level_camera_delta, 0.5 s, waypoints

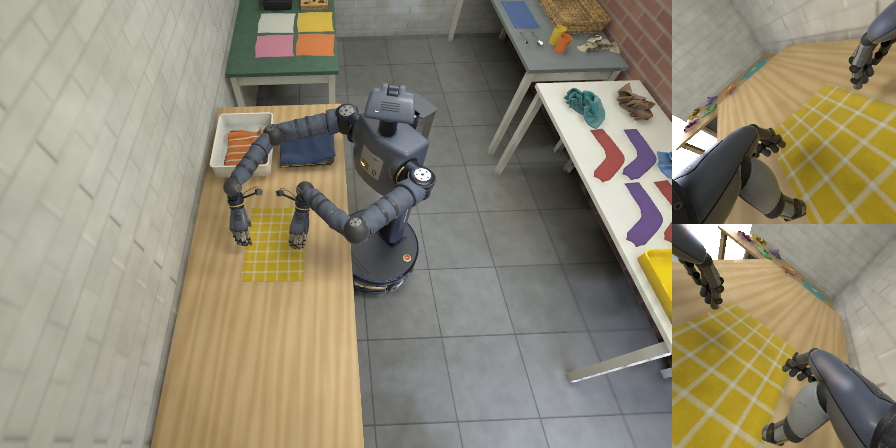R -385 1343 791, 8 100 -1, 9 -2 -100, 79, tips 15 -1 124, 21 94 126, 4 93 125, -13 94 122, -27 93 108. L -182 1341 776, -8 100 -2, 19 3 98, 79, tips 15 0 124, 21 -93 125, 4 -93 125, -13 -95 122, -28 -95 107. Base. Camera 1423, -1 85 53, 100 1 0

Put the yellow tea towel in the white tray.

R494502499500494499500t500500500i500500500m500500500r500500500l499502499 L496505514503494500499t500500500i500500500m500500500r500501500l500500500 B500500500
